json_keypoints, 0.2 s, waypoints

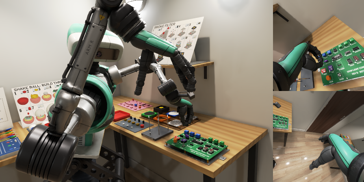R 298 -434 384, 0 -1 -100, 100 0 0, 96, tips 15 -12 123, 21 106 124, 4 106 125, -13 107 122, -28 104 102. L 476 1 114, 3 5 -100, -76 -65 -5, 16, tips 15 -30 124, 24 -60 125, 6 -61 125, -10 -42 59, -21 -40 53. Base. Camera 216 -901 486, 4 98 -21, 99 -6 -9
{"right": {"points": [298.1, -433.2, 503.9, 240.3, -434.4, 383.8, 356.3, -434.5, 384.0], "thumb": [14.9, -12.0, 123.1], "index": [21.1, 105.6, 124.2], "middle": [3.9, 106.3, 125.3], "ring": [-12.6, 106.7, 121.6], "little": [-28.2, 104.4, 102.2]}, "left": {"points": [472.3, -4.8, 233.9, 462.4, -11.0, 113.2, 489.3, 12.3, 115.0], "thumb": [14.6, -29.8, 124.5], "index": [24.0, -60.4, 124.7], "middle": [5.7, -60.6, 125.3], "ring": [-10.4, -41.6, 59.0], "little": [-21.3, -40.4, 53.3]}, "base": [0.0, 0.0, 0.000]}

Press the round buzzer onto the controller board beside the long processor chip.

{"right": {"points": [298.8, -432.9, 503.8, 241.0, -434.1, 383.7, 357.0, -434.1, 383.8]}, "left": {"points": [474.8, -45.0, 202.6, 470.3, -47.0, 82.2, 487.1, -34.8, 83.2], "thumb": [14.3, -35.8, 123.2], "index": [23.7, -58.8, 124.3], "middle": [6.5, -57.3, 124.5], "ring": [-10.6, -41.9, 59.0], "little": [-20.7, -40.4, 53.1]}, "base": [0.1, 0.0, 0.000]}
